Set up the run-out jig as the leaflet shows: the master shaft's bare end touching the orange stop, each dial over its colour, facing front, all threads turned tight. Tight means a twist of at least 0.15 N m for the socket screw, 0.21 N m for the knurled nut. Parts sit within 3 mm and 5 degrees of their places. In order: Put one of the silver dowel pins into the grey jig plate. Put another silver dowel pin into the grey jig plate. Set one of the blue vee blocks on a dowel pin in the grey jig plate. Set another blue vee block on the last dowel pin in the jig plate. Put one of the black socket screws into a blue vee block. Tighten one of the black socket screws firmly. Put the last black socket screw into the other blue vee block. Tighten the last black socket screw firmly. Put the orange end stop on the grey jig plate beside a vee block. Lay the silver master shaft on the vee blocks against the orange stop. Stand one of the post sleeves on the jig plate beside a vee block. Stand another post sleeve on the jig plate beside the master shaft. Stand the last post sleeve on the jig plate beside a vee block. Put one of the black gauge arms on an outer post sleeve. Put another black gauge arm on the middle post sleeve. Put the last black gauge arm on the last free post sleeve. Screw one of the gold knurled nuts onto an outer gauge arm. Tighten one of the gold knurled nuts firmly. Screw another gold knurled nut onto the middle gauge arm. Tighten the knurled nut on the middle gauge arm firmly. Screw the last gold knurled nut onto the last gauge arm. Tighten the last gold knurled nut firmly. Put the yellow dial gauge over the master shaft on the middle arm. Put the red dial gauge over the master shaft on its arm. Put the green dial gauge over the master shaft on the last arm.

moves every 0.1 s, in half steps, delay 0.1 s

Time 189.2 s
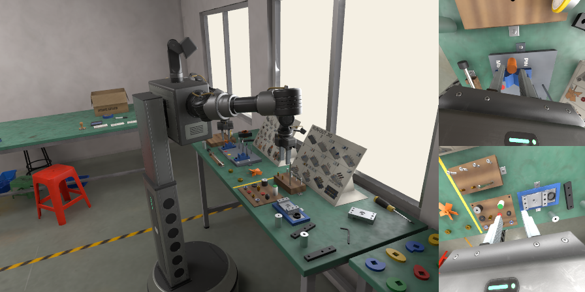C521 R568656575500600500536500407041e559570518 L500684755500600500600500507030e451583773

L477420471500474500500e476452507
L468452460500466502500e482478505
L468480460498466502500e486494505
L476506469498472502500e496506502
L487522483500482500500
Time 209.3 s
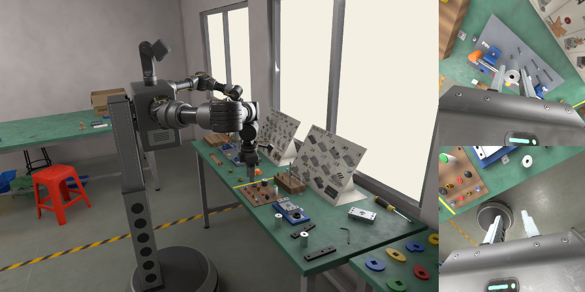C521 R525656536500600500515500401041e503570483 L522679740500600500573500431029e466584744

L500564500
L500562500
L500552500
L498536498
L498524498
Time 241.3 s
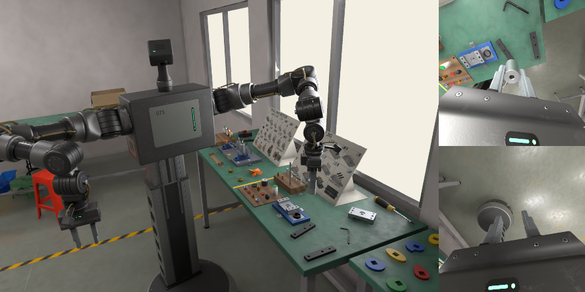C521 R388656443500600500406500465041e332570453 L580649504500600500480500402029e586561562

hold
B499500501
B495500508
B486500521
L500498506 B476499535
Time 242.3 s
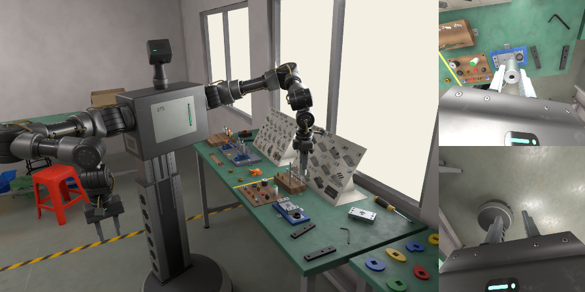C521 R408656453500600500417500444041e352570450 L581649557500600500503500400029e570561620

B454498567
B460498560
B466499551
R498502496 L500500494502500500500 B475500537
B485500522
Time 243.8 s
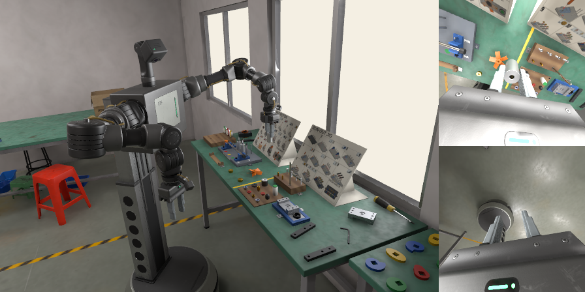C521 R462656480500600500456500410041e418570449 L559649656500600500553500415029e521561705

R498498502 B501500574
B500500567
B500500559
B501500546
B501500534
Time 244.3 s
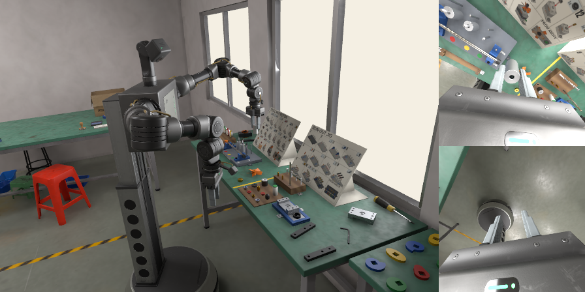C521 R492656499500600500479500402041e455570457 L543649693500600500572500431029e496561729

R498502496 L500498494 B500500520
hold
R496500496 L500498496
hold
hold
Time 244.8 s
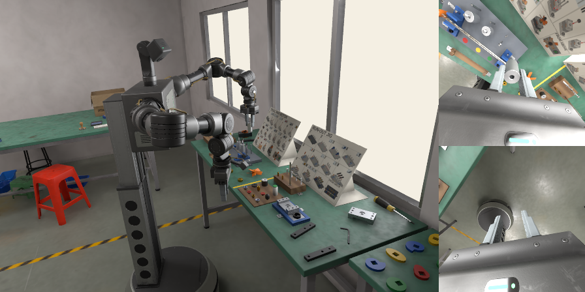C521 R497656503500600500484500401041e460570458 L539649699500600500575500434029e491561732

hold
hold
hold
hold
L494514508
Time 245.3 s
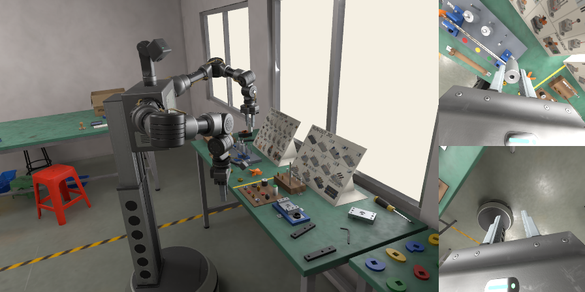C521 R497656503500600500484500401041e460570458 L539649699500600500575500434029e492561732

L489534519500502500500
L482560533
L478574541500504500500
L476578543500504500500
L480568537
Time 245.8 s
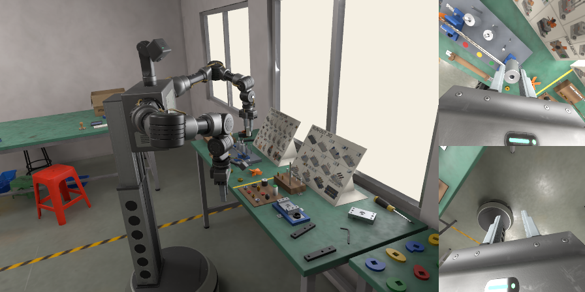C521 R497656503500600500484500401041e460570458 L535662706500600500574501433029e489569738

L485550527500502498500
L491530516
L496512508
hold
hold
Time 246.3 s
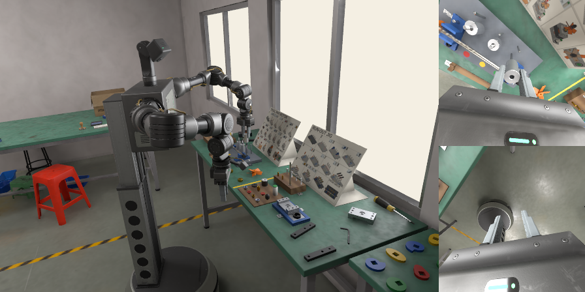C521 R496656503500600500484500401041e460570458 L533671711501600500573500432029e487574741

hold
L500508500
L500518500
L498524500500502502500
L500520500
L500512498500500500500
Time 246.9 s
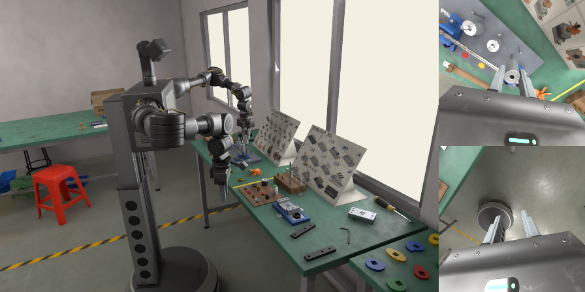C521 R496656503500600500484500401041e460570458 L533675711500600500572500431029e488576740

hold
hold
hold
L500516500e506504494
L500534500
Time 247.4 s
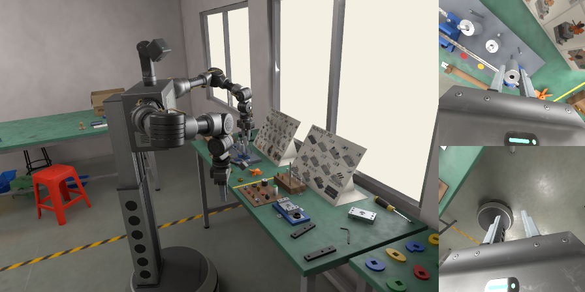C521 R496656503500600500484500401041e460570458 L533676711500600500573500431029e488577740

L498554500
L498564500
L500562500
L500552500
L500536500
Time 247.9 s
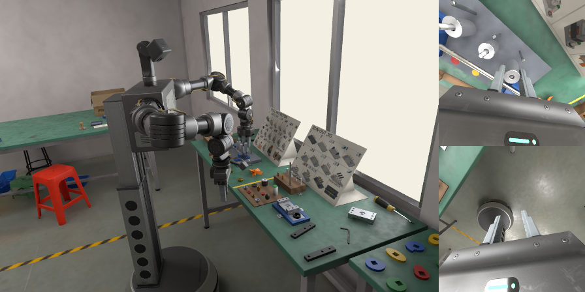C521 R497656503500600500484500401041e460570458 L533690711500600500573500431029e491586737

L498524498
L500512500
hold
hold
hold
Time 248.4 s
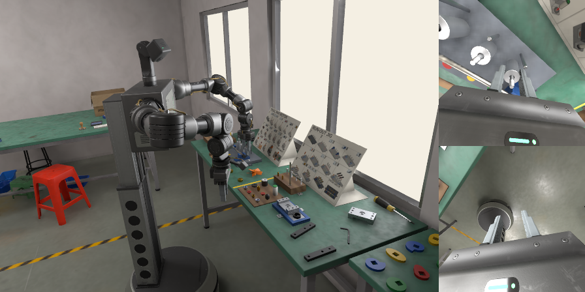C521 R496656502500600500484500401041e460570458 L533694711500600500573500431029e491588737

L500504500500500500510
L500504500500500500508
hold
L500502500
L500494500
L498476500
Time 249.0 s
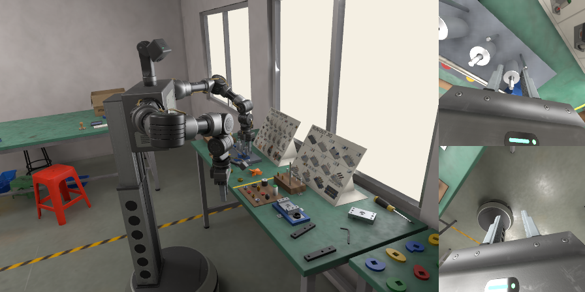C521 R497656503500600500484500401041e460570458 L533694711500600500573500431037e491588737

L498452500
L500422500e489448515
L502400498e487434513
L506388494500496500500e488430507
L511388487500488502497
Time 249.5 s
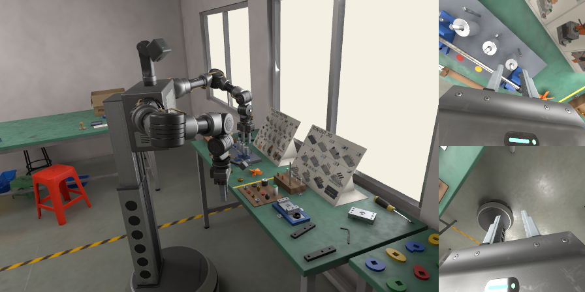C521 R496656503500600500484500401041e460570458 L533675711501600500573500432037e488575740

L525400475500476502500
L534418464500468502500
L538450460500464500500
L534478462500468500500
L525496473500476502500
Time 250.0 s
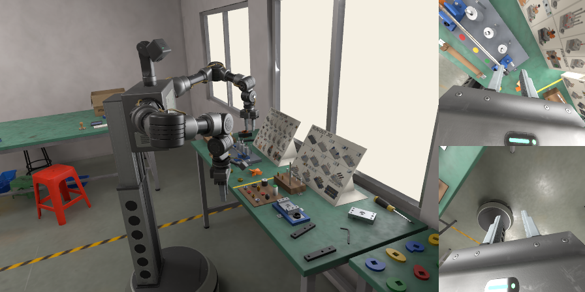C521 R497656502500600500484500401041e460570458 L540657703500600500588500453034e492567733

L517498481500484500500
L508500492500492500500
hold
hold
hold
hold
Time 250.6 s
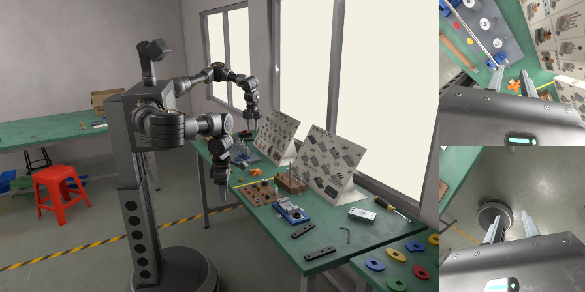C521 R497656502500600500484500401041e460570458 L543657700500600500591500459034e494567731

hold
L500500502
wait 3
B500500498
B500500490
B500500478
R498500498 L500500496 B500500465
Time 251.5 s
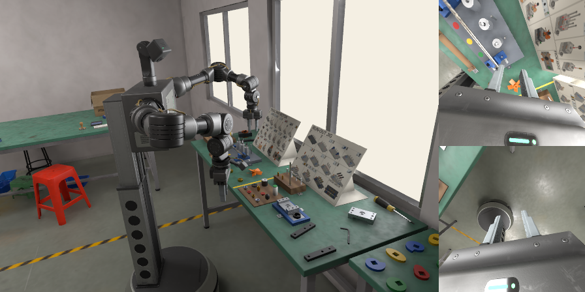C521 R495656501500600500483500402041e456570457 L544657698500600500591500458034e498567728

B500500455
B500500445
R498500498 L500498498 B500500437
R498500498 B500500429
L500498498 B500500425
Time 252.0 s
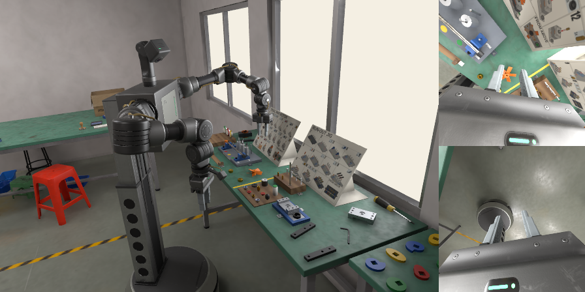C521 R472656485500600500464500407041e423571449 L559657669500600500581500441034e520567706

B500500421
R498500500 B500500419
B500500419
B500500421
B500500425
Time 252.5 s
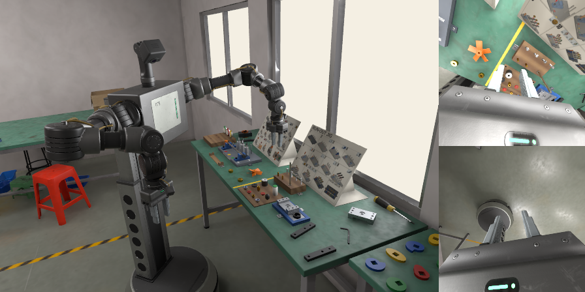C521 R434656471500600500439500421041e376571450 L570657622500600500561500420034e544567668

B500500430
B500500437
B500500444
B500500454
L500500504 B500500465
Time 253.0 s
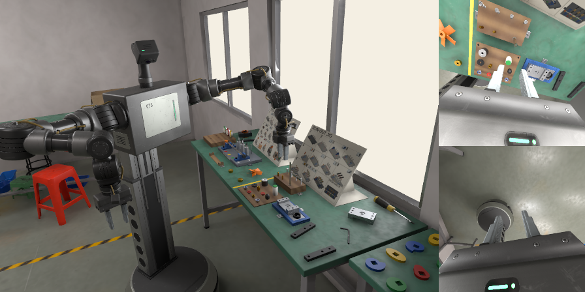C521 R400656467500600500422500437041e341571460 L568657583500600500540500408034e553567635

R504498502 B500500476
L502502504 B500500488
L502502504 B504500494
R502500500 B515500491
B529499482
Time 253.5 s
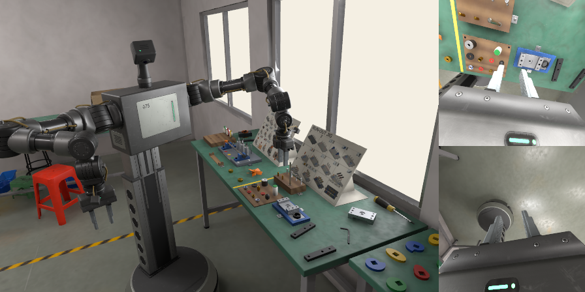C521 R392656468500600500418500443041e335571462 L566657572500600500534500406034e556568626

B543499473
L505506486 B552498467
R502504494 B560498462
B564498459
B563498461
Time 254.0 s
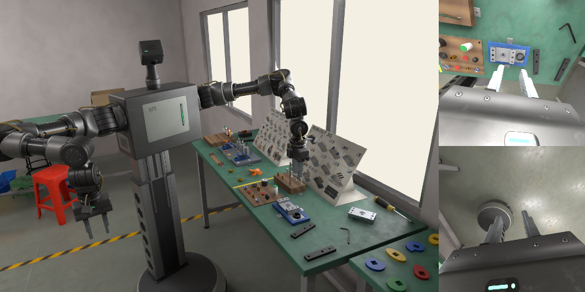C521 R393656451500600500412500452041e336571451 L579658534500600500523500403034e575568586

B560498460
B554498464
L498498500 B543499472
B531499480
B518499488
